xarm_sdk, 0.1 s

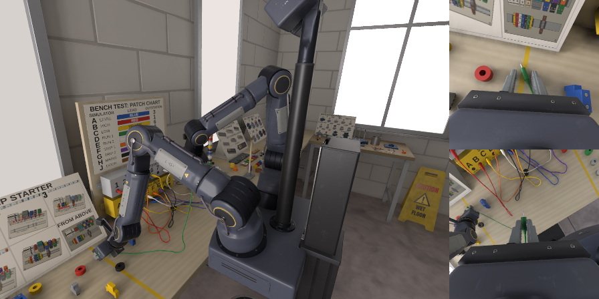R 334 77 292, 33 -18 -93, -47 -88 0, 11. L 559 323 17, 69 7 -72, 11 -99 0, 32. Base. Camera -167 678 679, 47 -82 -32, -86 -51 4
right.set_servo_cartesian([334.2, 77.4, 292.2, -179.9, -22.2, -28.2])
right.set_gripper_position(82)
left.set_servo_cartesian([559.3, 323.1, 16.6, 179.7, -43.9, 6.4])
left.set_gripper_position(247)
base.move(0.0, 0.0, 0.0)

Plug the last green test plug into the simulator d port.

right.set_servo_cartesian([334.2, 77.6, 292.3, -179.9, -22.2, -28.2])
right.set_gripper_position(0)
left.set_servo_cartesian([561.4, 323.0, 15.0, 179.7, -43.8, 6.4])
base.move(0.2, 0.0, 0.0)
